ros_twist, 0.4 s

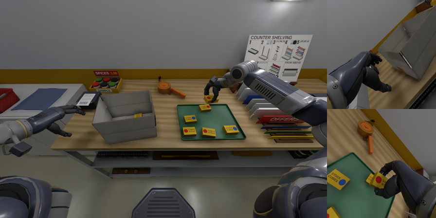R 595 -273 137, -8 -2 -100, 97 24 -9, 43, tips 15 18 124, 23 76 125, 7 76 125, -10 41 57, -22 41 51. L 383 381 178, 35 -13 -93, -87 32 -38, 84, tips 15 3 125, 21 -96 125, 4 -96 126, -13 -97 122, -28 -97 106. Base. Head 0 47. Camera 112 0 566, 67 0 -74, 0 -100 0

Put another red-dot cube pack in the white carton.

right_twist: {linear: {x: -0.047, y: 0.249, z: 0.120}, angular: {x: -0.01, y: -0.01, z: 0.90}}
right_gripper: {position: 0.028}
right_thumb: {thumb_x: 0.000, thumb_y: 0.000, thumb_z: 0.000}
right_index: {index_x: 0.000, index_y: 0.000, index_z: 0.000}
right_middle: {middle_x: 0.000, middle_y: 0.000, middle_z: 0.000}
right_ring: {ring_x: 0.000, ring_y: 0.000, ring_z: 0.000}
right_little: {little_x: 0.000, little_y: 0.000, little_z: 0.000}
left_twist: {linear: {x: 0.000, y: 0.000, z: 0.000}, angular: {x: 0.00, y: 0.00, z: 0.00}}
left_gripper: {position: 0.083}
left_thumb: {thumb_x: 0.000, thumb_y: 0.000, thumb_z: 0.000}
left_index: {index_x: 0.000, index_y: 0.000, index_z: 0.000}
left_middle: {middle_x: 0.000, middle_y: 0.000, middle_z: 0.000}
left_ring: {ring_x: 0.000, ring_y: 0.000, ring_z: 0.000}
left_little: {little_x: 0.000, little_y: 0.000, little_z: 0.000}
cmd_vel: {linear: {x: 0.000, y: 0.000}, angular: {z: 0.000}}
head: {pan: 0.00, tilt: 0.00}
